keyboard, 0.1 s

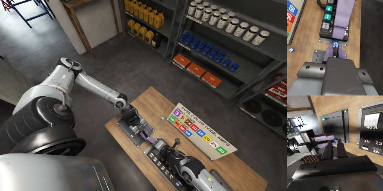R 48 750 104, -49 71 51, 49 71 -51, 18. L 16 779 135, 49 71 -51, -71 0 -70, 18. Base. Camera 893, 0 88 48, 100 0 0

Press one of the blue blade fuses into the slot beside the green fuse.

L> x9
